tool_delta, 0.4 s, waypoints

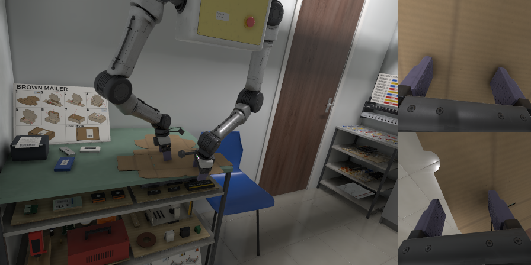R 66 499 966, -11 94 32, -31 -34 89, 70. L -107 494 1103, 19 98 7, 34 0 -94, 94. Base. Camera 1332, 4 31 95, 99 -13 0

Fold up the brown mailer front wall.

R499524488501500500500 L497501510500501500501 B500500500
